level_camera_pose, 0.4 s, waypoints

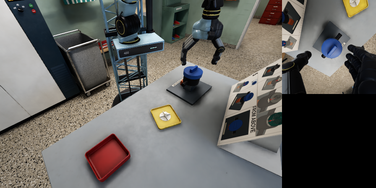R 260 311 573, 0 100 0, -97 0 25, 113, tips 0 -69 176, 30 67 178, 0 67 178, -30 67 178. Camera 505, -4 67 74, 100 6 0
R565578393500600500403500525113t500500500i500500500m500500500r500500500

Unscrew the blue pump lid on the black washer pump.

R562579394500600500424500565098t500513500i500493500m500493500r500493500
